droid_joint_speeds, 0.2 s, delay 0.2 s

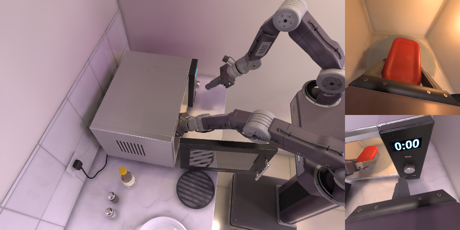R joints 23 48 123 -36 -37 7, 523 -284 126, 69 9 -72, 14 -99 0, 0. L joints -23 88 47 59 -8 -54, 708 -51 51, 74 -19 -65, -25 -97 -1, 97. Torso joints 880. Camera 510 507 1026, 15 -54 -83, -98 -21 -4

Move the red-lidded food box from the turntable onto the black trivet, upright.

[0.00, 0.00, 0.00, 0.00, 0.00, 0.00, 1.00, -0.02, -0.35, 0.72, -0.84, -0.32, 0.87, 0.16, 0.000]
